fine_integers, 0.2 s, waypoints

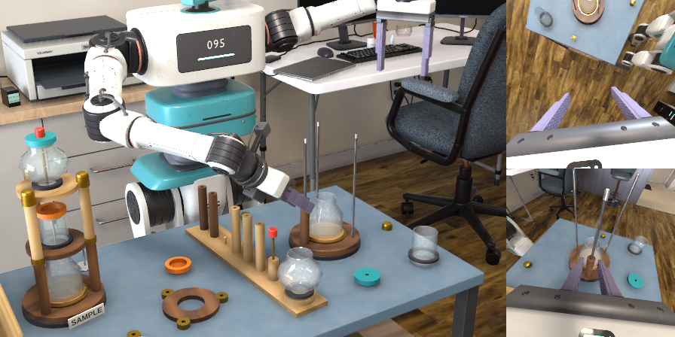R 555 -13 125, -17 75 -64, 98 22 0, 34. L 400 380 329, 0 0 -100, -87 -50 0, 100. Base. Camera 1709 -757 779, -81 44 -39, 49 87 -2
55508,-1275,12458,-14867,-18470,-6878,3370,39988,38020,32859,27190,-15725,53,10000,0,0,0

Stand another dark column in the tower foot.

55593,-3333,14158,-14778,-18524,-6836,3371,39999,38013,32851,27192,-15728,53,10000,-25,-6,2
